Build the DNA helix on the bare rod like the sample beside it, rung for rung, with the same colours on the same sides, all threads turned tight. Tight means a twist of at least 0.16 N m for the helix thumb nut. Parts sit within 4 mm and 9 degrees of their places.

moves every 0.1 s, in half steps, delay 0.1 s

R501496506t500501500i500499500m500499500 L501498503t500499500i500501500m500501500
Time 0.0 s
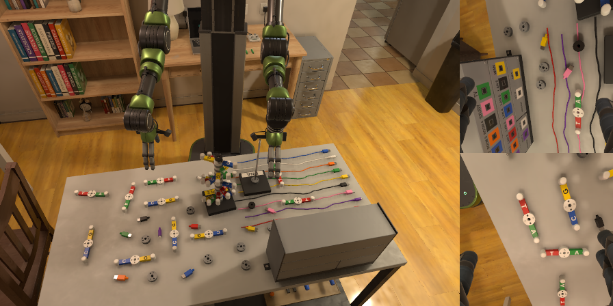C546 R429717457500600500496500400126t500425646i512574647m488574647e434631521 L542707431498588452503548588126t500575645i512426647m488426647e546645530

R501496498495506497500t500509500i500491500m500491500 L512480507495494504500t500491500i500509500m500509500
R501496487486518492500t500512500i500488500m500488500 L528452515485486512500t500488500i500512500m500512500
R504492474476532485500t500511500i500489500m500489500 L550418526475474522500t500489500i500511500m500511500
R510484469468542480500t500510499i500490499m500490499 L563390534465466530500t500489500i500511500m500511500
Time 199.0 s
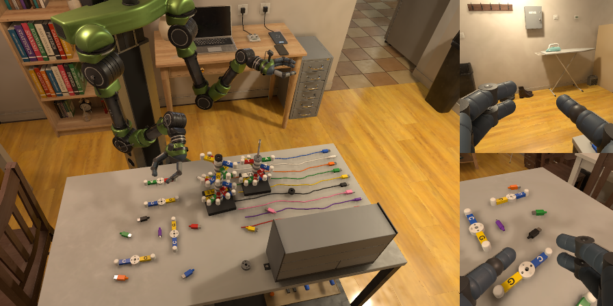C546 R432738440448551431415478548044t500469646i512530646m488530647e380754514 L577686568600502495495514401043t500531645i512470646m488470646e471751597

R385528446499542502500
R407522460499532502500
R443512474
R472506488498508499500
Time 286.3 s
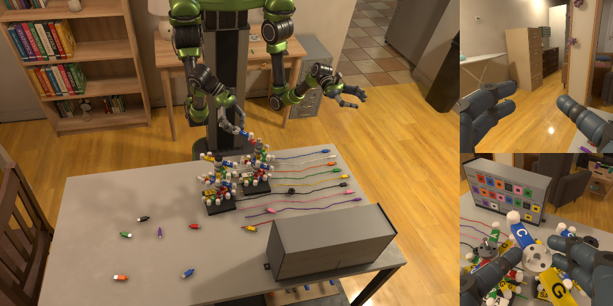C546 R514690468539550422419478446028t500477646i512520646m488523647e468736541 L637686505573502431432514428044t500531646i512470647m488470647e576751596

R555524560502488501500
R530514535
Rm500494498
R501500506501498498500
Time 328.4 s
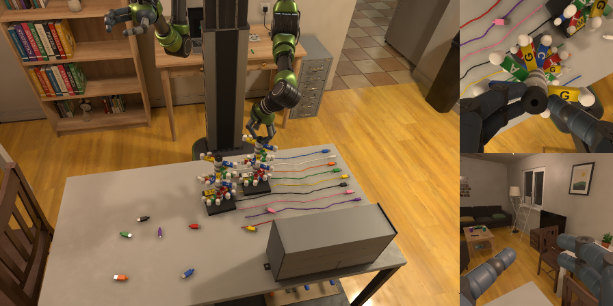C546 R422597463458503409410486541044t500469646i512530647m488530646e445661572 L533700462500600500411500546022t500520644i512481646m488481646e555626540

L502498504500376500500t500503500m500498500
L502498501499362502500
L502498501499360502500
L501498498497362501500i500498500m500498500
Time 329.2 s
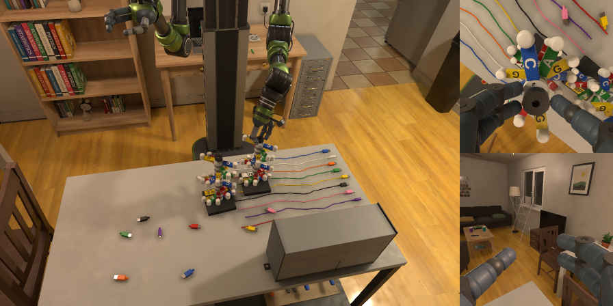C546 R422596463458502409410486541044t500469646i512530647m488530646e445661572 L533700461500600500450500414031t500524645i512477646m488476646e553648563

Li500499500
Lt500502500m500499500
L502500504500500500500
Lt500498500i500503500m500502500
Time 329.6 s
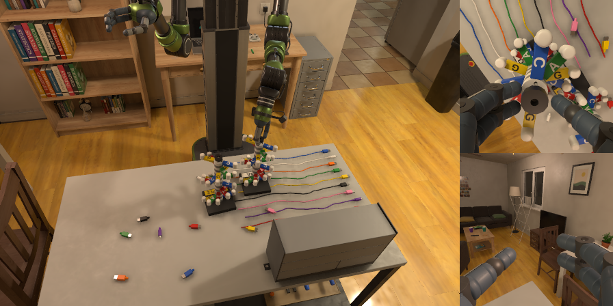C546 R422596463458502409410486541044t500469646i512530647m488530646e445661572 L533700461500600499461499408033t500525645i512476646m488476646e553648564

Lt500495499i500504499m500504499
Lt500499500i500502500m500501500
Lt500495499i500504499m500504499
Lt500485495i500512497m500512497
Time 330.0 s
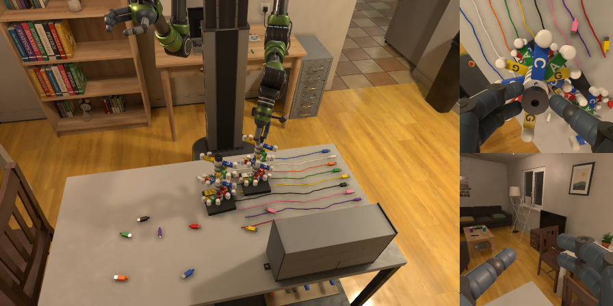C546 R422596463458502409410486541044t500469646i512530647m488530646e445661572 L533700461500600499461500408027t500522644i512479646m488478646e553648564

Lt500498500i500501500m500501500
Lt500491497i500507498m500506499
Lt500481491i500515494m500514495
L501498503500504500500t500476488i500519492m500519493
L500498504500540500500i500519493
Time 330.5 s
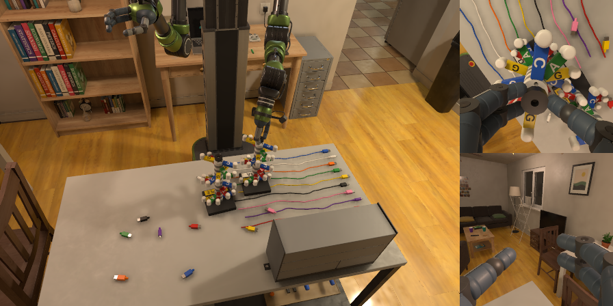C546 R422597463458502409410486541044t500469646i512530647m488530646e445661572 L533700461500600500461500408019t500518643i512482645m488482645e553648564

L500498504500582500500t500478491i500518494m500517494
L501498506500616500500t500479491i500517494m500516494
L501498506500630500500t500480492i500516494m500515495
L500498507499636502500t500481492i500515494m500514495
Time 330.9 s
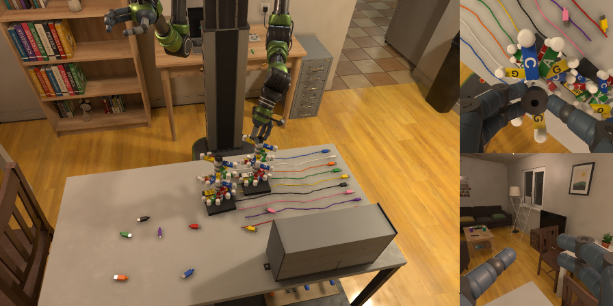C546 R422596463458502409410486541044t500469646i512530647m488530646e445661572 L533700461501600500423501436018t500518643i512483645m488483645e555644558

L500498507501636503500t500482493i500514495m500513496
L500498507501636503500t500483494i500513496m500512496
L500498507502630501500t500487495i500510497m500510497
L500498507502592501500t500495499i500504499m500504499
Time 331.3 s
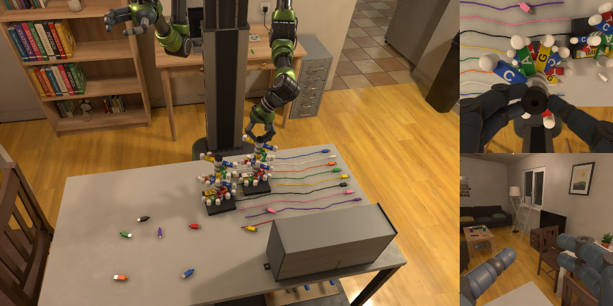C546 R422596463458502409410486541044t500469646i512530647m488530646e445661572 L533700462501600499401501512019t500518644i512483646m488483645e556632545

L500498507502542501500t500501500i500500499m500499500
L501498506502474501500t500502500i500499500m500498500
L502498504500422500500t500503500i500498500m500498500
L502498504499388502500
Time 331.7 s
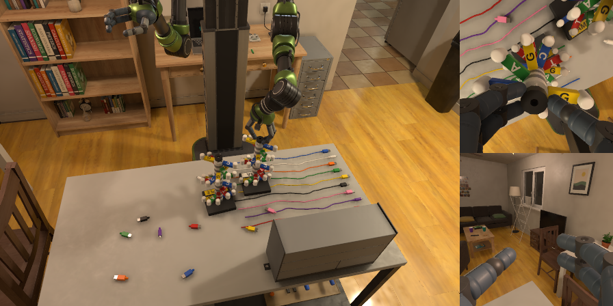C546 R422597463458503409410486541044t500469646i512530647m488530646e445661572 L533700462501600500405501530023t500520644i512481646m488480646e556631544

L501498503499376502500
L502498501499374502500
L501498498499374502500t500500499
L503498499497374501500
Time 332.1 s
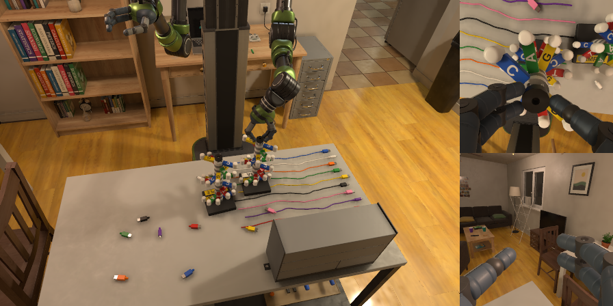C546 R423596464458502409410486541044t500469646i512530647m488530646e445661572 L533700462501600501409501459026t500522644i512479646m488479646e556643557

L501498498497380501500t500503502i500502501m500502501
L502496501497414501500t500497500i500503499m500503499
L499496502497454501500t500486496i500511496m500511496
Lt500475489i500519492m500520492
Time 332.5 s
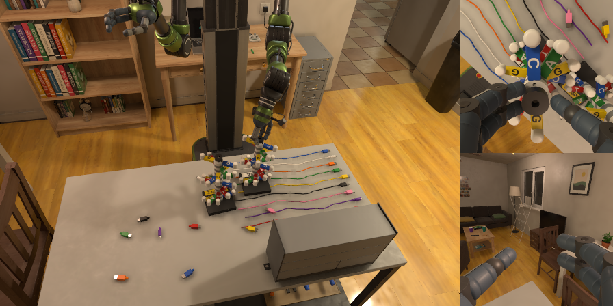C546 R422596463458502409410486541044t500469646i512530647m488530646e445661572 L533700461500600500451500413024t500522644i512481646m488480646e554648563

Lt500476489i500519493m500520492
Lt500480492i500516495m500518494
L501496503500506500500i500516494
L501498503500540500500t500482493i500516494m500517494
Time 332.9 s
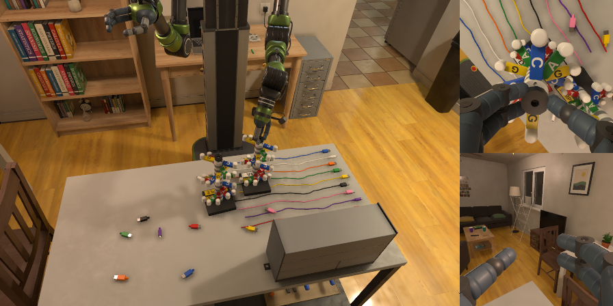C546 R423596463458502409410486541044t500469646i512530647m488530646e445661572 L533700461500600500454500411018t500518643i512484645m488482645e553648563

L500498504500582500500t500483493i500515494m500516494
L500498504500616500500t500484494i500514495m500515495
L500498504500630500500t500485494i500513495m500514495
L500498504499634502500m500513495
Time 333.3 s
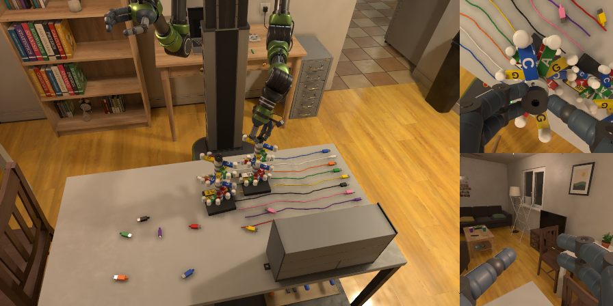C546 R423596463458502409410486541044t500469646i512530647m488530646e445661572 L533700462501600500418501443019t500519643i512484645m488483646e555644557

L499498506501634503500t500486495i500512496
L500498507502632501500i500511496m500512496
L500498507502628501500t500489496i500509497m500510497
L500498507502590501500t500496499i500504499m500504499
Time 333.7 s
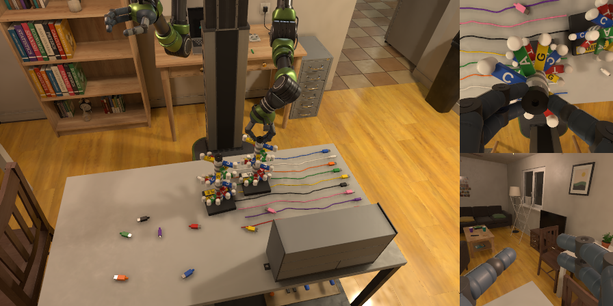C546 R423596463458502409410486541044t500469646i512530647m488530646e445661572 L533700462501600500402501519019t500519643i512484645m488482646e556630543

L500498507501542503500t500501500i500499500m500499500
L500498504500474500500t500502500i500498500m500499500
L501498503498418499500t500503500i500498500m500498500
L502498504498384499500i500498500
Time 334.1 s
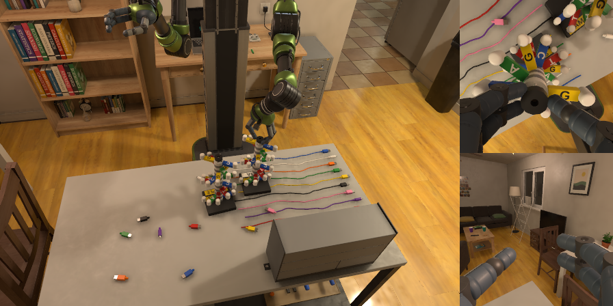C546 R422597463458503409410486541044t500469646i512530647m488530646e445661572 L533700462500600500407500537023t500521644i512481646m488480646e555629542

L502498504499370502500t500502500
L502498501499366502500t500499500
L500498500499366502500t500499500
L501498498497368501500
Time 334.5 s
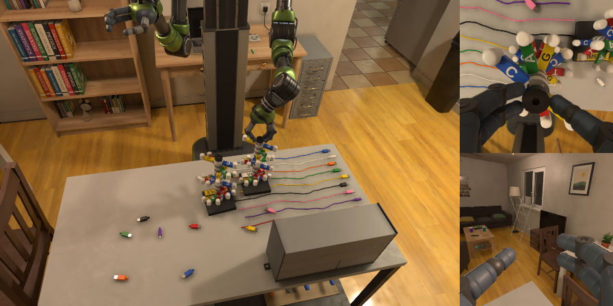C546 R422596464458502409410486541044t500469646i512530647m488530646e445661572 L533700462501600501407501462026t500522644i512480646m488479646e556643556

L502498501497374501500t500503502i500501501m500502501
L502496501496408502500t500493499i500506499m500507499
Lt500481493i500515495m500516495
L502498501497484501500t500471486i500522491m500523490
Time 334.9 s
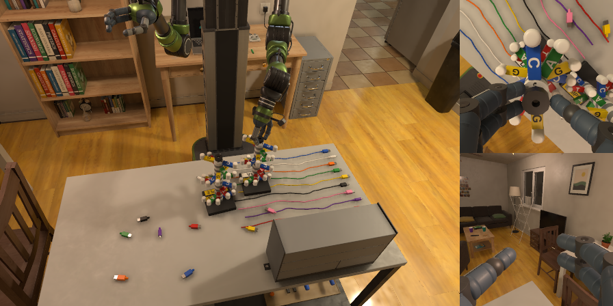C546 R422596463458502409410486541044t500469646i512530647m488530646e445661572 L533700462500600500451500413022t500521644i512482646m488481647e554648563

L502498501498502499500t500477490i500517493m500519492
L501496503501540498500t500482493i500515495m500516494
L500496504501584498500t500485495i500513496m500514495
L500498504500618500500t500486495i500512496m500513495
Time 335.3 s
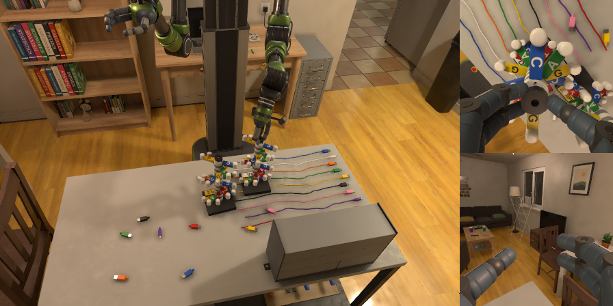C546 R422596463458502409410486541044t500469646i512530647m488530646e445661572 L533700462501600500444500417019t500519644i512483645m488483646e554647561

L500498504499630502500t500487495i500511496m500512496
L500498504499632502500t500488496i500509497m500510497
L500498504499632502500t500490497i500508497m500508497
L499498506502632501500t500492498i500507498m500507498
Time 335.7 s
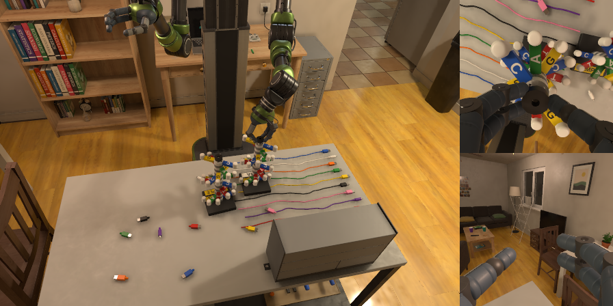C546 R423596463458502409410486541044t500469646i512530647m488530646e445661572 L533700462501600500402501479019t500519644i512483646m488483646e556638551

L500498507502628501500t500495499i500504499m500505499
L500496507502592501500t500498499i500502499m500502499
L500498507501542503500t500501500i500500499m500500499
L500498504500472500500t500502500i500499500m500499500
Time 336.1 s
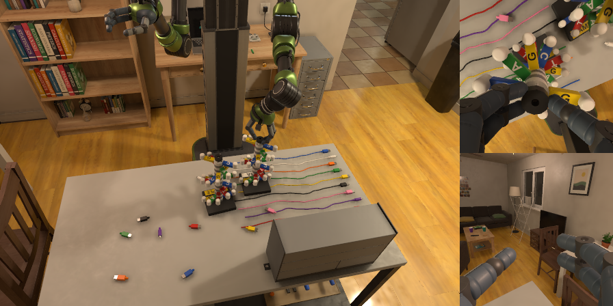C546 R423597463458502409410486541044t500469646i512530647m488530646e445661572 L533700462500600500411500545021t500520644i512482646m488481646e555625539

L501498503500414500500t500503500i500498500m500498500
L501498503500378500500t500503500i500497500m500498500
L502498504499364502500t500501500
L502496501497360501500
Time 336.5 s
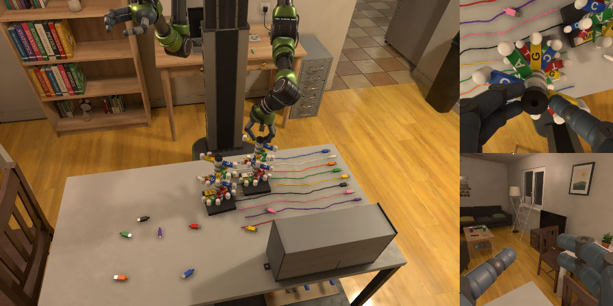C546 R422596463458502409410486541044t500469646i512530647m488530646e445661572 L533700462501600501400501499027t500523644i512479646m488479646e556638550

L503498499497360501500t500501500i500497500m500497500
L501498498497362501500
L500498500497368501500
L500496500497404501500
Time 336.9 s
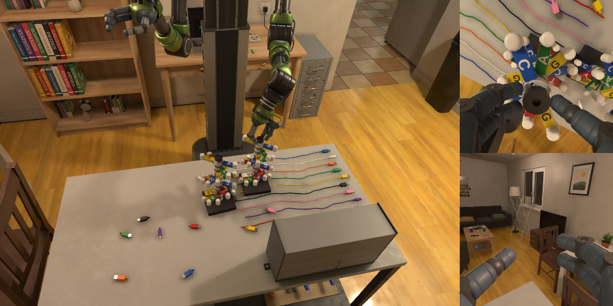C546 R422596463458502409410486541044t500469646i512530647m488530646e445661572 L533700462501600501434501425030t500524644i512476646m488476646e554647562

L499496502497448501500t500501501
Li500499501m500499500
Lt500502501
hold
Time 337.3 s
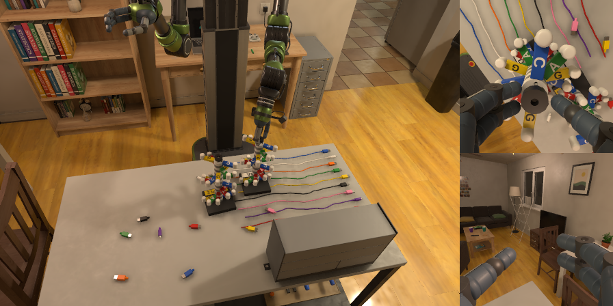C546 R422596463458502409410486541044t500469646i512530647m488530646e445661572 L533700461500600500462500408033t500525645i512475647m488475646e553648564

Lt500498500i500503500m500503500
Lt500494499i500505499m500504499
Lt500498500i500503500m500502500
Lt500493498i500506498m500505499
Lt500485494i500513496m500512496
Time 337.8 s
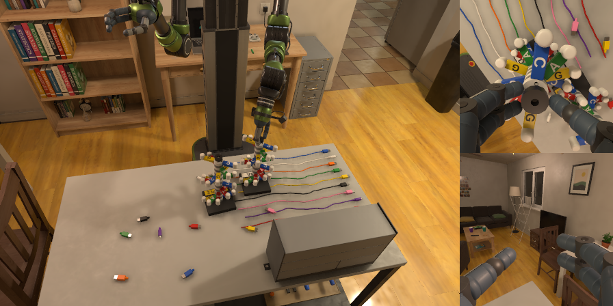C546 R422596463458502409410486541044t500469646i512530647m488530646e445661572 L533700461500600500462500408027t500522645i512479646m488478646e553648564

Lt500500501i500500501m500500501
L503498502t500492498i500506499m500505499
Lt500482493i500514495m500512496
L503500502500504500500t500478490i500518493m500517494
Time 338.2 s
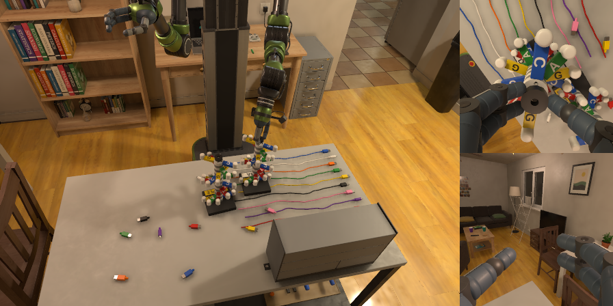C546 R422596463458502409410486541044t500469646i512530647m488530646e445661572 L533700461500600500461500408020t500519644i512482646m488481646e553648564

L502500504500540500500t500483492i500514495m500513495
L501498506500582500500t500484494i500513496m500512496
L501498506500618500500t500486495i500512496m500510497
L501498506501630503500t500487495i500511496
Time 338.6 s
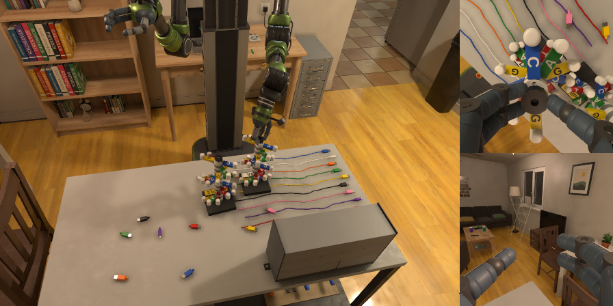C546 R422597463458502409410486541044t500469646i512530647m488530646e445661572 L533700461501600500430501428019t500518644i512483646m488482645e554646561

L500498504501634503500t500487496i500509497m500508498
L501498506501634503500t500488496
L500498507499636502500t500489496i500508497m500507498
L500498507501630503500t500492497i500506498m500506498
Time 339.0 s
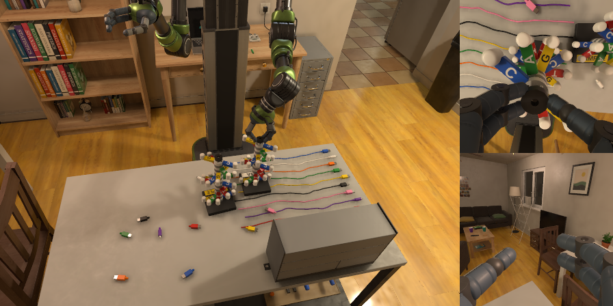C546 R422596463458502409410486541044t500469646i512530647m488530646e445661572 L533700462501600499400501501019t500519644i512482646m488482646e556636548

L500498507502592501500t500497499i500503499m500502499
L501498506502542501500t500501500i500499500m500499500
L501498506500476500500t500502500i500498500m500498500
L501498503500424500500t500503500i500497500m500497500
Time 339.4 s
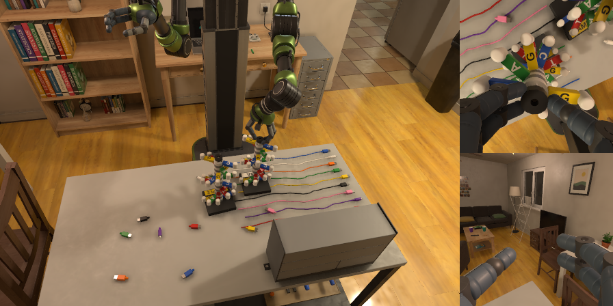C546 R422597463458503409410486541044t500469646i512530647m488530646e445661572 L533700462500600500406500535023t500520644i512481646m488480646e555628542

L501498503500390500500t500503500i500497500m500497500
L502498501499378502500
L502498501499376502500
L503498499499376502500i500499500m500499500
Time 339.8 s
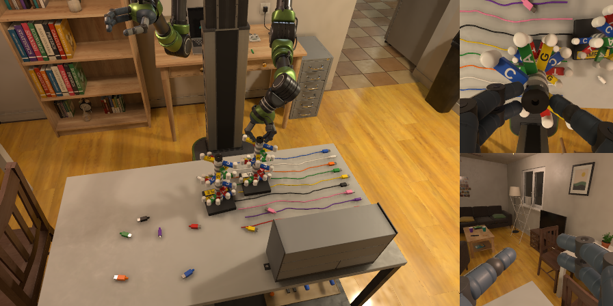C546 R423596463458502409410486541044t500469646i512530647m488530646e445661572 L533700462501600500405501468028t500523644i512478646m488478646e556641554

L502498501499378502500t500502500i500498500m500498500
L500498500497382501500t500499501i500502501m500502501
L500498500497414501500t500497501i500504501m500503501
Lt500497501
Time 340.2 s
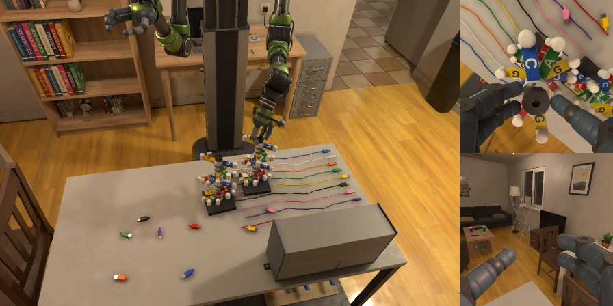C546 R422596463458502409410486541044t500469646i512530647m488530646e445661572 L533700461500600500447500415027t500523645i512478647m488478647e554647562

L501498503t500498499i500503499m500502499
L501498503498502499500t500490496i500508497m500509497
L501498503500540500500t500499500i500501500m500502500
L500498504500582500500t500498500i500502500m500502500
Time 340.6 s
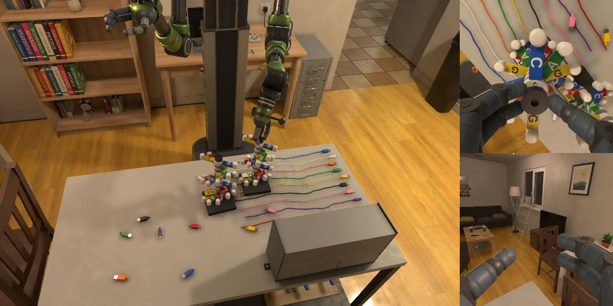C546 R423596463458502409410486541044t500469646i512530647m488530646e445661572 L533700461500600500448500415022t500520644i512482646m488480646e554648563

L500498504500616500500t500492498i500507498m500507498
L499500506500628500500t500485495i500512496m500512496
L499498506500632500500t500488496i500509497m500509497
L500498507502632501500t500490497m500508498
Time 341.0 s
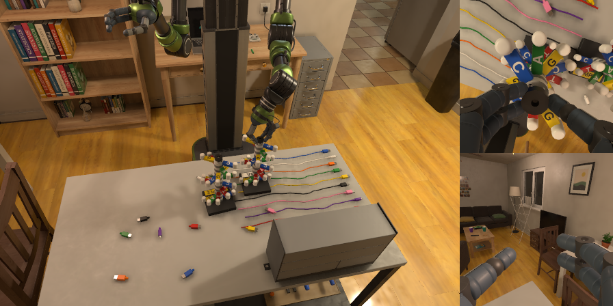C546 R423596463458502409410486541044t500469646i512530647m488530646e445661572 L533700462501600500405501470020t500519645i512483646m488481646e556641554

L500498507502632501500t500492497i500506498m500506498
L500498507502626501500t500494498i500505499m500505499
L500496507501590503500t500498499i500502499m500502499
L500496507501542503500t500501500i500499500m500499500
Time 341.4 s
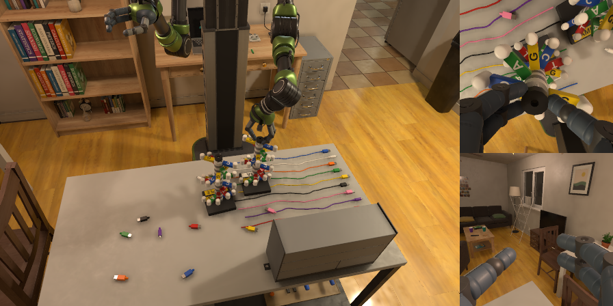C546 R422596463458502409410486541044t500469646i512530647m488530646e445661572 L533700462500600500409501542021t500519645i512482647m488480646e555626540

L501498506500474500500t500502500i500499500m500499500
L502498504500420500500t500503500i500498500m500498500
L503498502500384500500t500504500i500497500m500497500
L502496501499372502500
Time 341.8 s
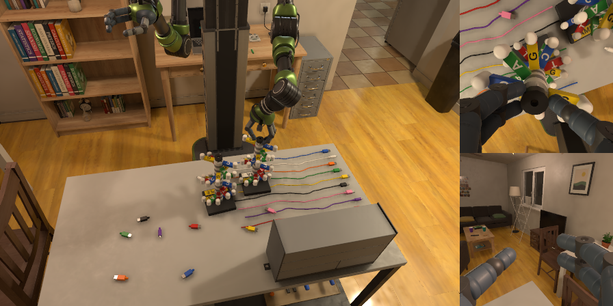C546 R422596463458502409410486541044t500469646i512530647m488530646e445661572 L533700462501600500401501511027t500522645i512479647m488478647e556634546

L502498501497368501500i500498499
L500498500497370501500i500497500
L502498501497370501500t500501501m500499500
L500498500499376502500t500498501i500503501m500503500
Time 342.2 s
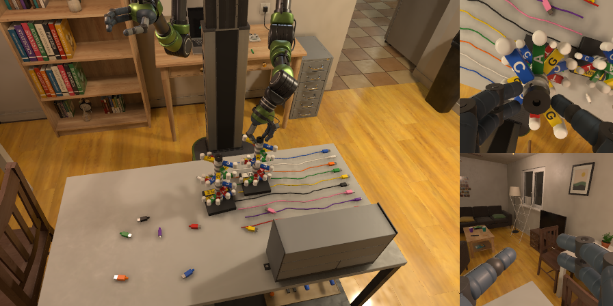C546 R423596463458502409410486541044t500469646i512530647m488530646e445661572 L533700462501600500422501438032t500525645i512476646m488476647e555645559

L500498500497410501500t500496500m500505500
L500496500497452501500t500498500i500502500m500502500
Lt500488496i500509497m500509497
L502498501500502500500t500497499i500504499m500502499
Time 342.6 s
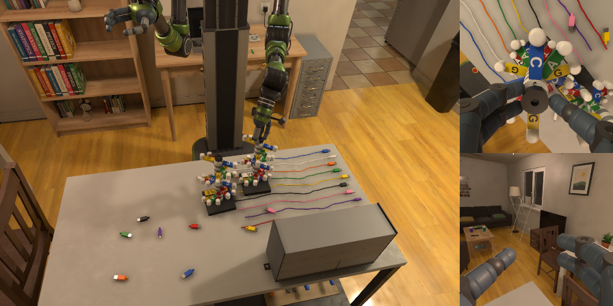C546 R422596463458502409410486541044t500469646i512530647m488530646e445661572 L533700461500600499453500412024t500521645i512480646m488480646e553648563

L500500504500540500500t500492497i500507498m500507498
L500498504500582500500t500487495i500511497m500512497
L500498507500616500500t500485494i500512496m500513496
L499498506500628500500
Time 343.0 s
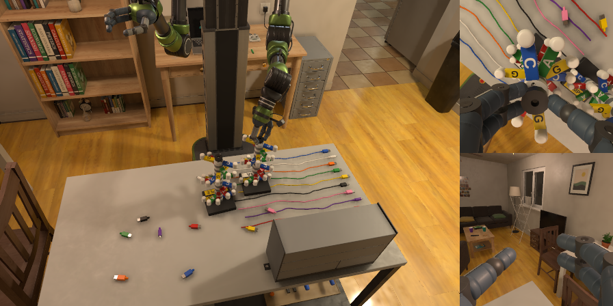C546 R423596463458502409410486541044t500469646i512530647m488530646e445661572 L533700461501600500423501436020t500519644i512483646m488482646e555645559

L499498506502632501500t500487496i500509497m500510497
L500498507502632501500t500488496i500508497m500509497
L500498507502632501500t500489496
L500498507501626503500t500492497i500506498m500507498
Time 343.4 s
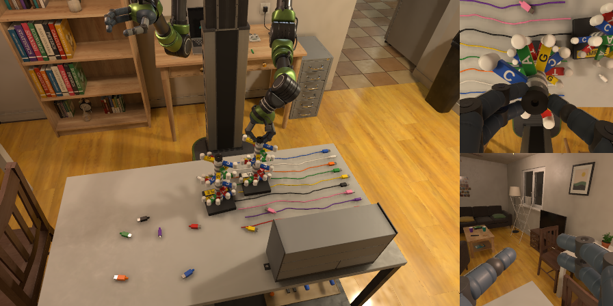C546 R423596463458502409410486541044t500469646i512530647m488530646e445661572 L533700462501600500400501510020t500519644i512483646m488481646e556634547

L500498507501590503500t500497499i500502499m500503499
L500498507501540503500t500501500i500499500m500499500
L501498506500470500500t500502500i500499500m500498500
L502498504500414500500t500503500i500498500m500498500
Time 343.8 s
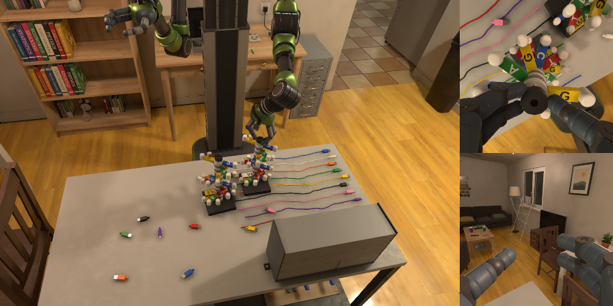C546 R422597463458503409410486541044t500469646i512530647m488530646e445661572 L533700462500600500409500542024t500521644i512481646m488479646e555626540

L502498504500378500500t500504500i500497500m500498500
L502496501499364502500t500502500m500498500
L502496501499362502500
L503498499497362501500t500501500i500497500m500498500
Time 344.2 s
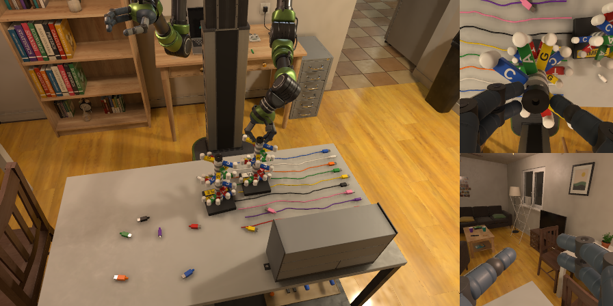C546 R423596464458502409410486541044t500469646i512530647m488530646e445661572 L533700462500600501405501467029t500524644i512478646m488477646e556641554

L503498499497362501500t500502501
L500498500497366501500
L500496500497404501500
L497496501497448501500
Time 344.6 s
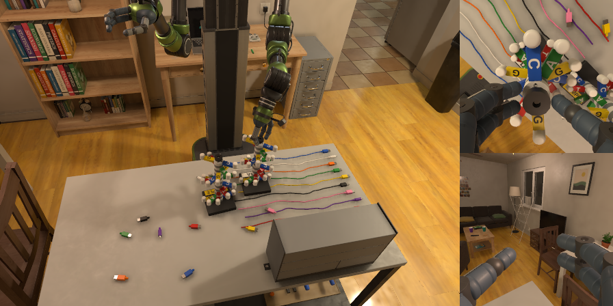C546 R422596463458502409410486541044t500469646i512530647m488530646e445661572 L533700462500600500455500411033t500525645i512476646m488476646e553648563

hold
L501500503
Lt500501500
hold
hold
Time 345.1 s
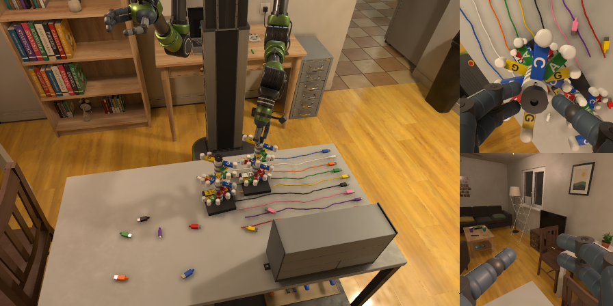C546 R423596463458502409410486541044t500469646i512530647m488530646e445661572 L533700461500600499462500408034t500526645i512476646m488476646e553648564

Lt500498500i500501500m500501500
Lt500488497i500508498m500508498
Lt500498500i500501500m500501500
Lt500488496i500510498m500510498
Lt500479491i500516495m500517494
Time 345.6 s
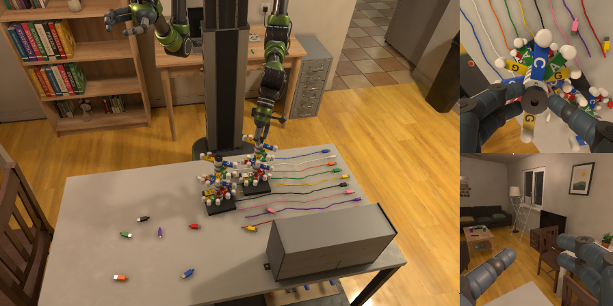C546 R422596463458502409410486541044t500469646i512530647m488530646e445661572 L533700461500600499462500408024t500520644i512480645m488479646e553648564

Lt500473486i500522491m500523491
L502498504500520500500t500476488i500518493m500521492
L501498506500562500500t500477489
L501498506500600500500t500479491i500516494m500519493
